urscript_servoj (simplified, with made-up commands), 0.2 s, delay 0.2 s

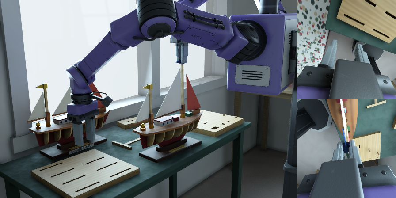R joints 159 8 31 111 -4 -67 -19, 433 -100 400, 0 -2 -100, 97 -23 0, 16. L joints 136 62 13 92 -49 -67 30, 477 480 212, 0 0 -100, 4 -100 0, 45. Torso joints 832. Base. Camera -268 1235 598, 53 -81 -24, -84 -55 -2
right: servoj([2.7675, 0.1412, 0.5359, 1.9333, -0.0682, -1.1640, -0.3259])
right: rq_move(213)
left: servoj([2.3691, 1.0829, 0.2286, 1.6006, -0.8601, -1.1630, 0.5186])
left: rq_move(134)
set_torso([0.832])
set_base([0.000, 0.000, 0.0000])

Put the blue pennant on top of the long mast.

right: servoj([2.7648, 0.1390, 0.5355, 1.9352, -0.0710, -1.1567, -0.3262])
right: rq_move(175)
